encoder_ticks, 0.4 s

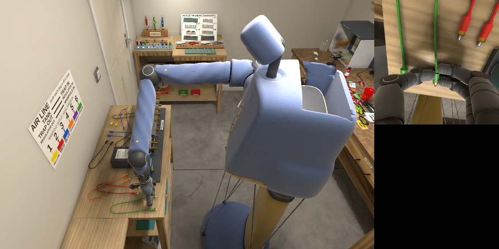R joints 90 -10 -119 95 -62 1 -100, 536 256 858, -6 -3 -100, 42 -91 0, 3, tips 0 -15 157, 15 9 159, -15 13 160. Torso joints 842. Base. Camera 143 859 2076, 21 -70 -69, -96 -28 0
3070,1929,690,3128,1348,2056,912,3,0,-15,157,15,9,159,-15,13,160,842,0,0,2048

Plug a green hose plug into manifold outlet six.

3093,1932,702,3144,1341,2072,923,0,0,2,147,15,-6,151,-15,-3,151,840,0,0,2048
